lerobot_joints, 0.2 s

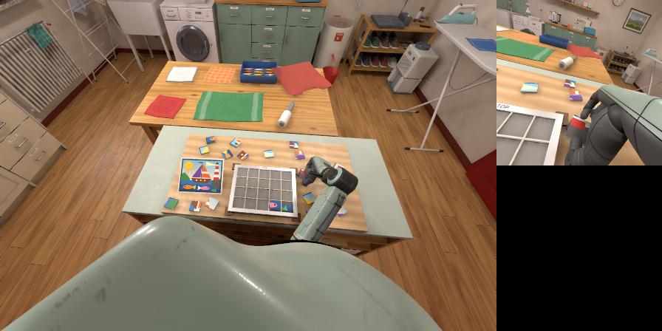R joints -8 10 107 25 -83 -5, 580 201 59, -13 31 -94, 91 42 1, 24, tips 22 27 129, 22 86 130, 8 55 75, -13 52 67. Torso joints 627. Base. Head 46 55. Camera 80 51 796, 39 41 -82, 72 -69 0
{"j1.pos": -8.5, "j2.pos": 10.1, "j3.pos": 106.6, "j4.pos": 25.3, "j5.pos": -83.1, "j6.pos": -5.1, "grip.pos": 21, "thumb_x.pos": 22.4, "thumb_y.pos": 26.6, "thumb_z.pos": 128.9, "index_x.pos": 22.4, "index_y.pos": 85.6, "index_z.pos": 130.4, "middle_x.pos": 7.8, "middle_y.pos": 54.5, "middle_z.pos": 75.4, "ring_x.pos": -13.5, "ring_y.pos": 51.6, "ring_z.pos": 66.9, "t1.pos": 627.5, "forward.pos": 0.0, "left.pos": 0.0, "turn_left.pos": 0.0, "pan.pos": 46.1, "tilt.pos": 55.5}

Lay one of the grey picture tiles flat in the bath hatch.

{"j1.pos": -7.9, "j2.pos": 5.8, "j3.pos": 112.1, "j4.pos": 29.0, "j5.pos": -87.6, "j6.pos": -9.8, "grip.pos": 8, "thumb_x.pos": 22.6, "thumb_y.pos": 36.6, "thumb_z.pos": 125.7, "index_x.pos": 23.9, "index_y.pos": 75.6, "index_z.pos": 126.5, "middle_x.pos": 7.9, "middle_y.pos": 54.5, "middle_z.pos": 75.3, "ring_x.pos": -13.4, "ring_y.pos": 51.6, "ring_z.pos": 66.9, "t1.pos": 627.5, "forward.pos": -0.3, "left.pos": 0.0, "turn_left.pos": 0.0, "pan.pos": 46.0, "tilt.pos": 55.5}
